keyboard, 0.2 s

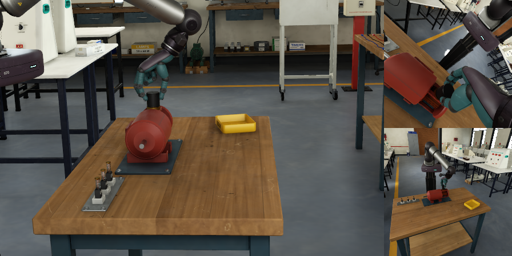R -126 368 1837, 0 100 0, -100 0 -6, 29, tips 16 24 124, 23 68 125, 7 68 124, -10 43 56, -22 42 51. Base. Camera 531, -1 25 97, 100 3 0

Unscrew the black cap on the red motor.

> x15 thumb 0 -8 5 index 1 3 1 middle 0 3 1
